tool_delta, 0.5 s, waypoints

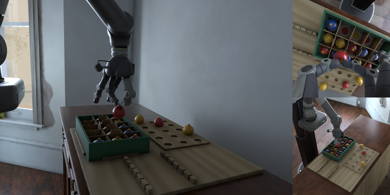R -93 165 774, 1 100 0, -68 1 73, 3, tips 0 -16 157, 30 111 167, 0 11 160, -30 110 168. Base. Camera 1277, 1 17 99, 100 -5 0

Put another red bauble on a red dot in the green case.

R589514534500500498497t500502499i500500500m500498499r500500500 B500500500
